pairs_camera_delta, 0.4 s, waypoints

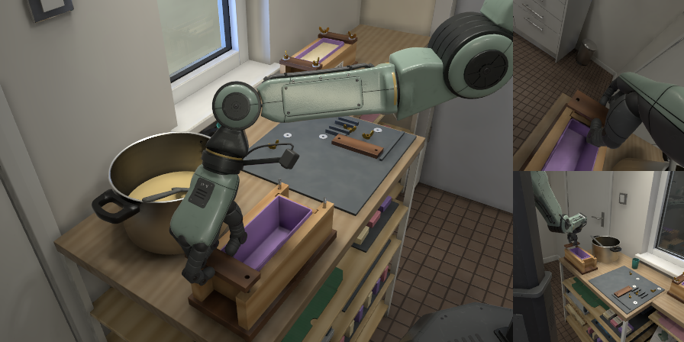R -59 153 767, 12 77 63, -60 56 -57, 20, tips 22 29 129, 23 83 130, 8 54 77, -14 51 67. Base. Camera 703, -4 -80 -60

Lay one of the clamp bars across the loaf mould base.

position x=+0 y=+6 z=+5 rotation rx=+0.0 ry=-0.1 rz=+0.1 grip=-15 thumb thumb_x=+1 thumb_y=+3 thumb_z=-1 index index_x=+0 index_y=-3 index_z=-1 middle middle_x=+0 middle_y=+0 middle_z=+0 ring ring_x=+0 ring_y=+0 ring_z=+0 | base forward=+0 left=+0 turn_left=+0.0
